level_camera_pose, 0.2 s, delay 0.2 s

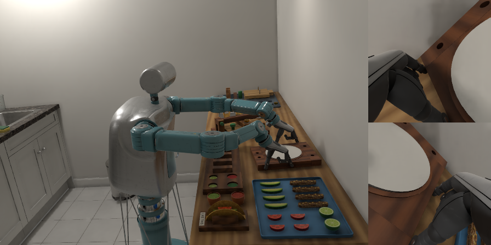R 359 710 1375, 0 100 0, 100 0 -2, 72, tips 15 -12 123, 15 106 124, 6 43 75. L 465 708 1611, 0 100 -1, -100 0 2, 72, tips 15 12 123, 16 -105 124, 6 -44 75. Base. Camera 734, -3 31 95, 99 11 0
R590677594500600500600500498072t500500500i500500500m500500500 L616677653500600499400500502072t500500500i500500500m500500500 B500500500

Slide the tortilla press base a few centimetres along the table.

R590678595500600500600500498072t500501500i500499500m501500500 L616677651500600500400500502072
